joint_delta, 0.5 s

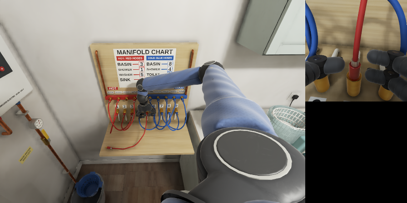R joints 74 66 -97 86 -65 -23 66, 741 -695 161, 15 -28 -95, 74 67 -8, 30, tips 0 -28 159, 15 24 160, -15 25 160. Torso joints 947. Base. Head -48 37. Camera 115 -75 977, 53 -59 -60, -74 -67 0

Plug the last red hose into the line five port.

R507515520603420503592488t500505499i500498499m500498499 B500500500
